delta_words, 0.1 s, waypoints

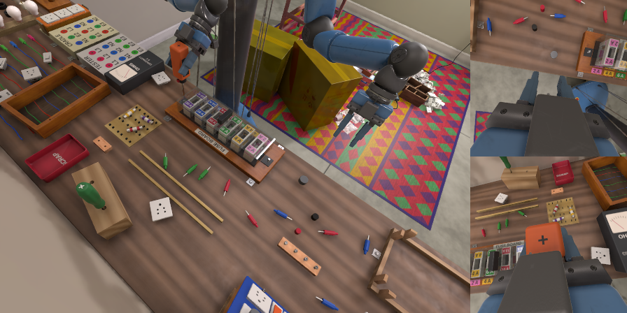R -127 496 625, -48 63 -60, -78 1 63, 46. L 368 498 396, -27 90 -34, -78 0 63, 40. Base. Camera 1529, 9 85 53, 99 -11 0

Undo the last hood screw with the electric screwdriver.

R left 2 down 11 near 2 tipaway 0 close 10 L left 1 down 2 near 3 tipaway 0 B500501500
